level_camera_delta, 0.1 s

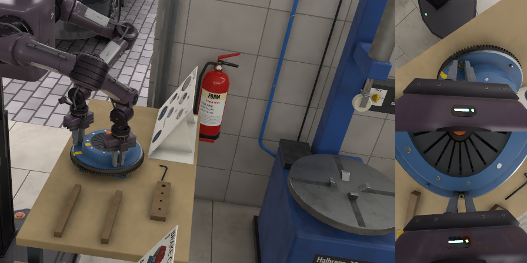R -143 1040 1446, 0 100 0, 85 0 52, 17. L -316 1038 1558, -1 100 0, 61 0 79, 17. Base. Camera 1119, 8 51 86, 99 -15 0

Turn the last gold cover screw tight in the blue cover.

R500500500500500500483 L500500500500500500483 B500500500
